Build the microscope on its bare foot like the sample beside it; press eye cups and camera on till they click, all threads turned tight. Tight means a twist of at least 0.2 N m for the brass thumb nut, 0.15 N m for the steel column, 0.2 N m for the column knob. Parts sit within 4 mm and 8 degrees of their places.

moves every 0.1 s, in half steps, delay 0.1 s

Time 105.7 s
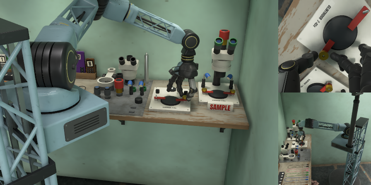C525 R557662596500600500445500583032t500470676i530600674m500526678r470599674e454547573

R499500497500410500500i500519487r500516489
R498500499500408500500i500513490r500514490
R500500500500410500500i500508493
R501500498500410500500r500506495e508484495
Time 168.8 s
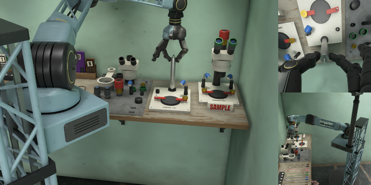C525 R545627632500600500409500542019t500478675i530595676m500520677r470595676e450534570

R498496499500590500500
R500496500500590500500
R500496500499590502500
R500496500500590500500
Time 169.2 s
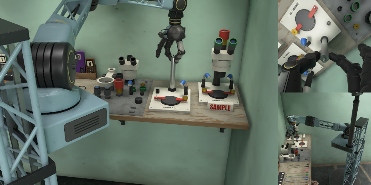C525 R545627632500600500458500591019t500478675i530595676m500520677r470595676e448539572

R500496500500590500500
R500496500500590500500
R500496500500590500500
R500496500500590500500e487550512
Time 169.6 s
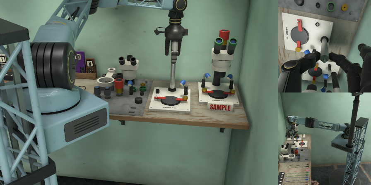C525 R545627632500600500520500598019t500478675i530595676m500520677r470595676e447542573

R501496498500592500500e482588519
R502496501500574500500e488582515
R500496500500540500500
hold
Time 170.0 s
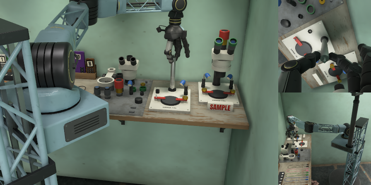C525 R545627632501600500563500578019t500477675i530595676m500519677r470595676e444554575

hold
hold
R500498500t500510496m500485494
R500498500502492501500t500500499m500499500
R500498500500464500500t500499500m500501500e506466496
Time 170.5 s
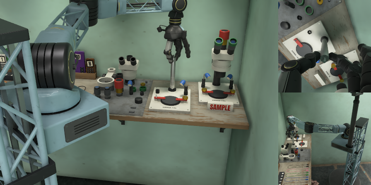C525 R545627632501600500564500577019t500477675i530595676m500520677r470595676e444556575

R500498500500432500500e509450493
R500498500500414500500t500499500m500501500
R500500500500412500500
R497500501500412500500t500497500m500503500
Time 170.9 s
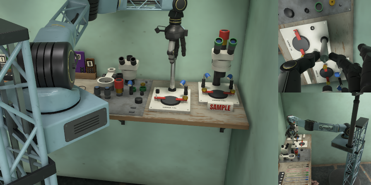C525 R545627632500600500523499597024t500475676i530595676m500522678r470595676e446548574

R498500499500412500500
R501500498501412498500
R500500500501412498500i500510495r500510495
R498498499500412500500i500517491m500501500r500517491
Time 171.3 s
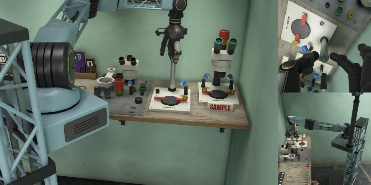C525 R545627632500600501462499593029t500472676i530596676m500524678r470595676e446545573

R499498497500412500500i500518489m500501500r500517490
R501500498500412500500i500513491m500501500r500515490
R501500498501410498500i500509493r500512491
R501498498500410500500i500510492m500501500r500511491
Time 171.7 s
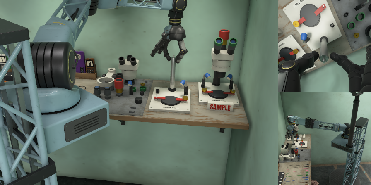C525 R545627632500600501420500560030t500472676i530614666m500525678r470613666e446543573

R501500498500412500500i500508493
R501500498500412500500
R498500499501412498500
R499498497501412498500r500501499
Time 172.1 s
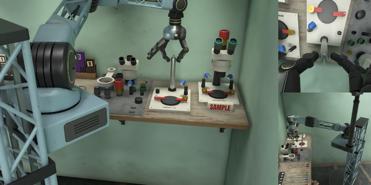C525 R545627632500600500400500494030t500472676i530624658m500526678r470624658e448538571

R500500500500412500500
R503498499500412500500e508490496
R500498500500410500500
R501500498501408498500
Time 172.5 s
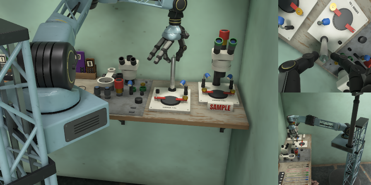C525 R545627632500600500417500444030t500472676i530624657m500526678r470625657e449536571

R501500498501408498500
R503500499500408500500
R500498500500408500500
R502498501500408500500
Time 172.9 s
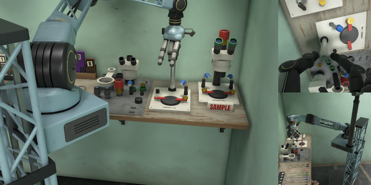C525 R545627632500600500476500403030t500472676i530624657m500526678r470625657e451531569

R501500498500410500500
R501498498500410500500
R503498499501408498500
R500500500501408498500
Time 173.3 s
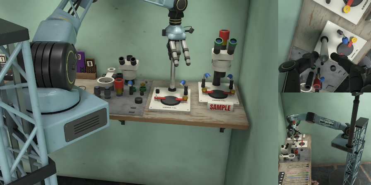C525 R545627631500600500531500405030t500472676i530624657m500526678r470625657e454528568

R500500500500408500500
R500500500500408500500
R502498501500408500500
R500498500500412500500
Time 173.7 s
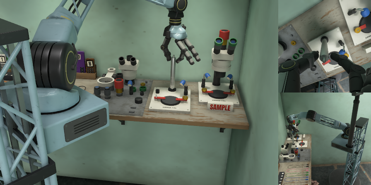C525 R546628631500600500582500443030t500472676i530624657m500526678r470625657e457524565

R500498500500438500500
R500500500500472500500
hold
hold
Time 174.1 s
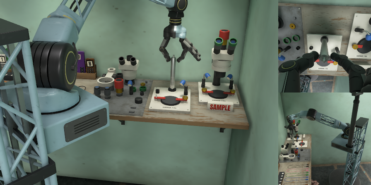C525 R546627632500600500599500484030t500472676i530624657m500526678r470625657e459521564

hold
R501500498500502500500t500502500m500498500
R501500498500504500500t500505500m500496500
R500500500500508500500
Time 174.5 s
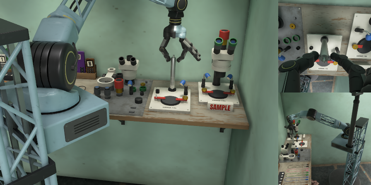C525 R546627632500600500598500482027t500474676i530624657m500524678r470625657e459521564

R502500501500514500500t500505500m500496500
R502500501500542500500t500499500m500496500
R501500498500574500500m500496500
R501502498500592500500t500502500m500499500e475530516
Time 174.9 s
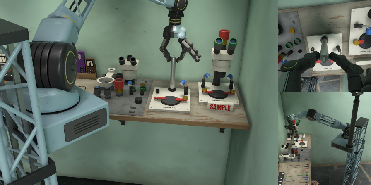C525 R546627632500600500590500456023t500474676i530624657m500521678r470625657e458523565

R499502497500592500500t500512497i500496503m500489496r500496503
R498500499500592500500t500519493i500493506m500478490r500493506
R501500498500592500500t500522491i500492506m500471486r500492506
R501500498500592500500i500492506r500492506e485526512
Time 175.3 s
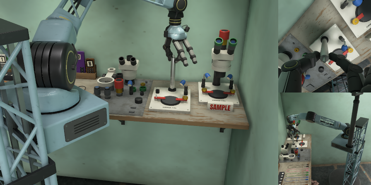C525 R545628632500600500545500411019t500478676i530618662m500519677r470619662e453528568

R501498498500590500500t500521491i500492506m500470486r500492506
R501498498500590500500i500492505r500492505
R501498498500590500500i500492505r500492505
R501498498500592500500i500492505r500492505
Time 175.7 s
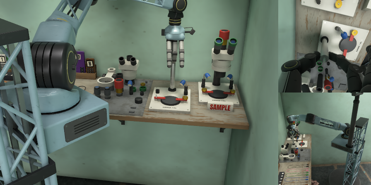C525 R545628632500600500491500400018t500478676i530610668m500519677r470610668e451531569

R501498498500592500500i500492504r500492505
R501498498502592501500i500492504r500492505
R501498498500590500500i500493504r500491504
R500498500500590500500
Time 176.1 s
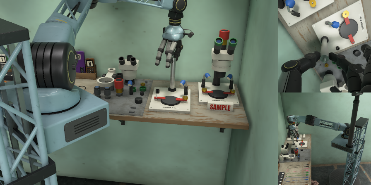C525 R545628632501600500427501431018t500478676i530599673m500519677r470599674e449536571

R500498500499590502500i500495503r500495502
R498498499501592503500
R500498500500590500500
R498498499500590500500
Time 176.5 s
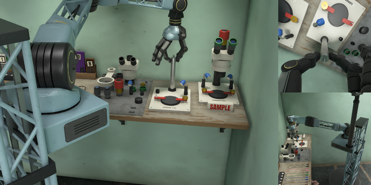C525 R545628632500600501402500480018t500478675i530595676m500519677r470595676e448539572

R500498500500588500500
R500498500500588500500
R500498500500586500500
R500498500500588500500
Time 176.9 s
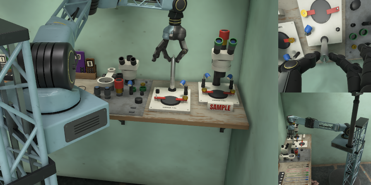C525 R545628632501600500412500547018t500478675i530595676m500519677r470594676e446543573

R500498500500588500500e496518505
R500498500500588500500
R500498500500588500500
R500498500502588501500
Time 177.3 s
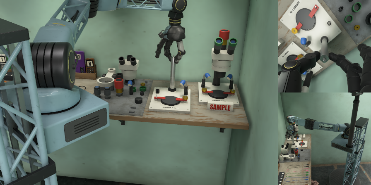C525 R545628632501600500448500586018t500478676i530595676m500519677r470594676e446546573

R500498500501588503500
R500498500499586502500
R500498500500586500500
R500498500500588500500e494520504
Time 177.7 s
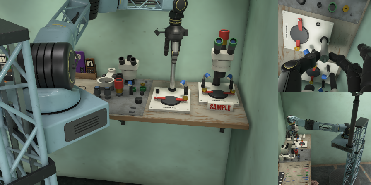C525 R545628632500600500514500599018t500478676i530595676m500519677r470594676e445549574

R500498500500588500500e493538506
R502498501500582500500e495540507
R500498500500554500500
hold
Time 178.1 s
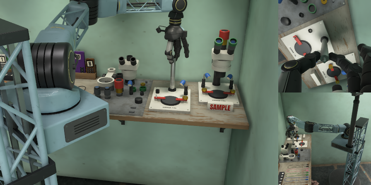C525 R545628632501600500563500578018t500478676i530595676m500519677r470594676e444555575

hold
hold
Rt500511496m500485494
R500496500500492500500t500501500m500499500
R500496500500464500500t500499500m500501500e507462494
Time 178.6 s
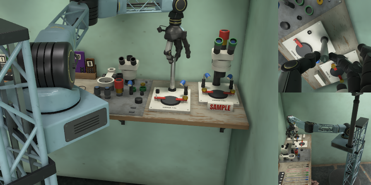C525 R545628632500600500563500578020t500477676i530595676m500520677r470594676e444555575

R499498502500432500500e510448491
R499498502500414500500t500500499
R500500500500410500500t500500499m500501499
R500500500501412498500t500497500m500503500
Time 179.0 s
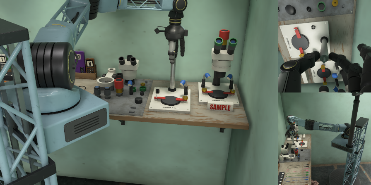C525 R545628632500600500515500599023t500475676i530595676m500521677r470594676e446547574

R501498498501412498500t500497500m500504500
R498500499500412500500m500502500
R500500500500412500500i500509496m500502500r500509496
R500500500500412500500i500517491r500519490
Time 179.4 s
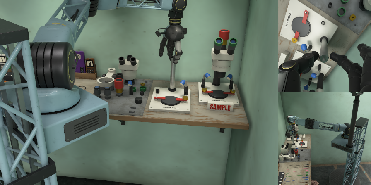C525 R545628632500600501455500589029t500472676i530597676m500524677r470596675e446544573

R501498498501412498500i500517490m500502501r500520489
R499498497500412500500i500516489r500517488
R499500497500412500500i500514490r500512490
R501500498500412500500i500511491r500509493
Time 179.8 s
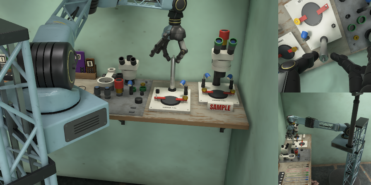C525 R545627632500600501416500554031t500472676i530615664m500526678r470617664e447541572

R500500500501412498500r500506495
R501498498501412498500i500503497
R499500497500410500500r500501499
R501500498500412500500
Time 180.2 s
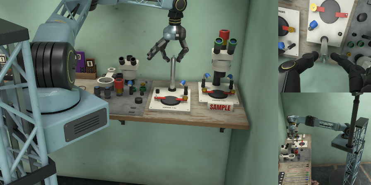C525 R545628632500600501401500487031t500472676i530624657m500526678r470624657e449537571

R500500500500412500500
R501498498501412498500
R501500498501410498500
R501498498500408500500
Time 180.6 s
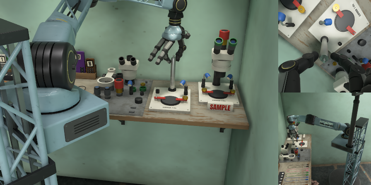C525 R545628632500600501427501431031t500472676i530624657m500526678r470624657e450533570

R502498501500408500500
R502500501500408500500e509486493
R501500498500408500500
R501500498500408500500
